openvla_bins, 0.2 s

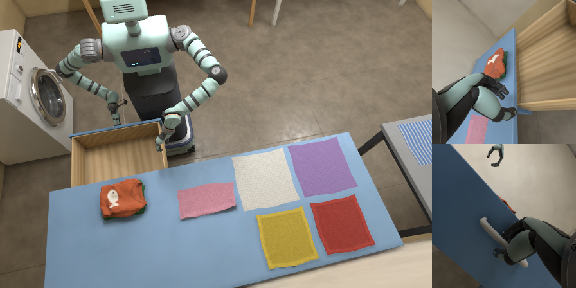R -612 -108 1644, 14 88 46, 18 43 -88, 15, tips 13 26 103, 17 54 105, 2 52 103. L -272 8 1349, 3 45 89, 68 -66 31, 29, tips 13 -19 104, 18 -61 105, 4 -61 105. Base. Camera 2147, 0 -43 -90

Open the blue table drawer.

128 128 128 128 128 128 77 128 128 128 128 128 128 129 127 129 128 128 128 128 128 128 93 128 128 128 128 128 128 128 128 128 128 128 128
